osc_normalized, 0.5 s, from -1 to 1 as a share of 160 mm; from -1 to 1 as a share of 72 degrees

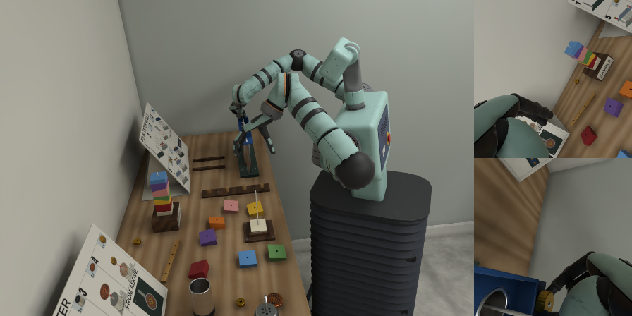R 586 -195 1049, -16 -57 -81, 96 -28 0, 9, tips 10 24 104, 14 56 105, 6 36 54. L 248 421 1222, -9 20 -98, -93 -37 1, 81, tips 13 10 103, 18 -89 104, 3 -90 105. Base. Camera -175 1335 1748, 41 -78 -47, -90 -42 -9

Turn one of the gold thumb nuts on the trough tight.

[0.001, -0.005, 0.000, -0.001, -0.002, -0.213, 1.00, 0.000, 0.000, 0.000, 0.001, 0.005, 0.006, 0.000, 0.006, -0.005, -0.002, -0.006, 0.002, 0.000, 0.000, 0.000, -1.00, 0.000, 0.000, 0.000, 0.000, 0.000, 0.000, 0.000, 0.000, 0.000, 0.000, 0.000, 0.000]
